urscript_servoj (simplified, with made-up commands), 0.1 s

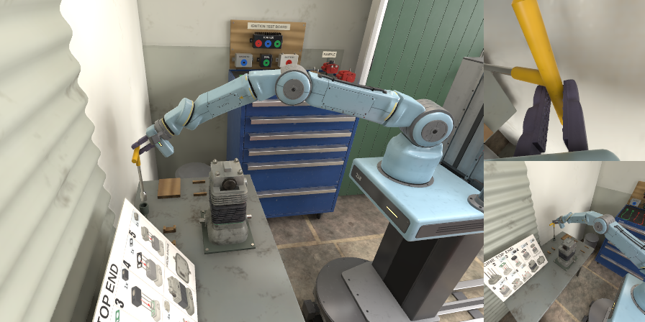R joints 15 73 0 45 68 20 4, 904 -173 256, 85 7 -52, 52 0 86, 14. Torso joints 574. Camera 745 663 691, -18 -84 -51, -98 18 5
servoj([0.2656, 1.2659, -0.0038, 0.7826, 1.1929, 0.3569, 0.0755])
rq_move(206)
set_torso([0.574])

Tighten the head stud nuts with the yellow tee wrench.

servoj([0.2674, 1.3062, 0.0007, 0.7423, 1.1967, 0.3522, 0.0718])
rq_move(255)
